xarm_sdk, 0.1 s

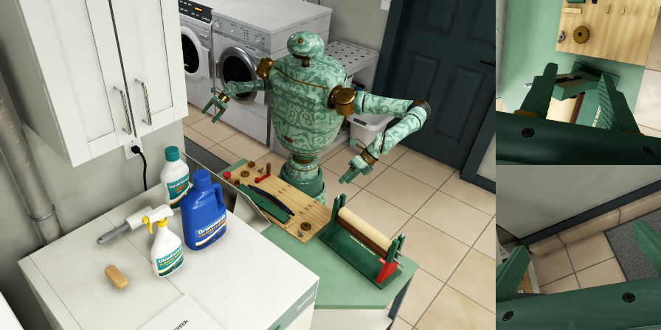R 243 -527 875, 75 -16 -65, -20 -98 0, 110. L 371 472 1060, 42 -36 -83, -89 4 -46, 43. Base. Camera 1534 1066 2098, -56 -55 -61, -71 71 1
right.set_servo_cartesian([242.7, -526.7, 874.7, 179.6, -49.7, -11.5])
right.set_gripper_position(850)
left.set_servo_cartesian([370.5, 472.4, 1060.0, -151.0, -17.6, -102.0])
left.set_gripper_position(336)
base.move(0.0, 0.0, 0.0)

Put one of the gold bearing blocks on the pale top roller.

right.set_servo_cartesian([243.0, -526.7, 874.7, 179.6, -49.7, -11.5])
left.set_servo_cartesian([367.3, 407.3, 1049.6, -156.5, -25.0, -103.5])
base.move(0.0, -0.2, 0.0)
